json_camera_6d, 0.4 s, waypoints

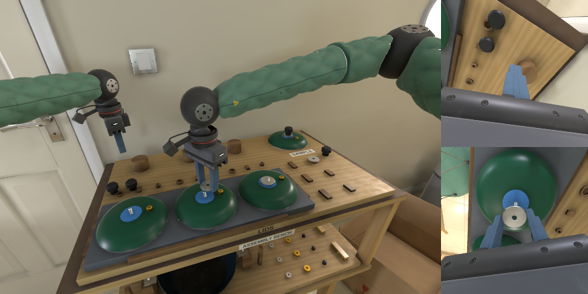R -34 95 543, 5 88 47, -72 -30 63, 41. L -330 6 679, 5 88 47, -52 -38 77, 0. Base. Camera 455, -4 -88 -47
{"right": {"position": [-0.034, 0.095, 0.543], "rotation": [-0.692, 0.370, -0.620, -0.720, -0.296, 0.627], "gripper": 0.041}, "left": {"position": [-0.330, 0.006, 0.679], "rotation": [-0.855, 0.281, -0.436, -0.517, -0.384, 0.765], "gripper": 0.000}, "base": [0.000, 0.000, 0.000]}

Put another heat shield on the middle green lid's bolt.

{"right": {"position": [-0.044, 0.103, 0.543], "rotation": [-0.692, 0.366, -0.622, -0.721, -0.300, 0.625], "gripper": 0.035}, "left": {"position": [-0.329, 0.006, 0.679], "rotation": [-0.855, 0.279, -0.437, -0.517, -0.384, 0.765], "gripper": 0.000}, "base": [0.000, 0.000, 0.001]}
